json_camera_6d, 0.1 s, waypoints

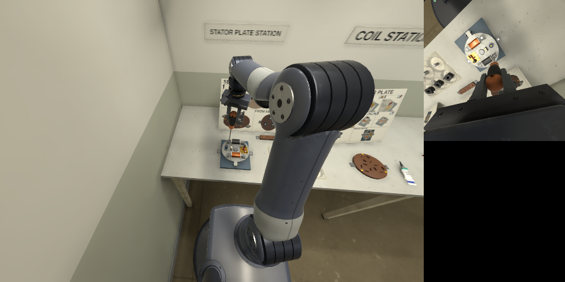R 98 -111 656, -1 62 79, -93 -30 23, 31. Base. Head 6 53. Camera 1531, 0 -61 -79
{"arm": {"position": [0.098, -0.111, 0.656], "rotation": [-0.379, 0.728, -0.571, -0.925, -0.302, 0.229], "gripper": 0.031}, "base": [0.000, 0.000, 0.000], "head": [0.098, 0.918]}

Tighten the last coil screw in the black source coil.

{"arm": {"position": [0.098, -0.110, 0.657], "rotation": [-0.787, 0.483, -0.383, -0.617, -0.626, 0.478], "gripper": 0.000}, "base": [0.000, 0.000, 0.000], "head": [0.081, 0.915]}
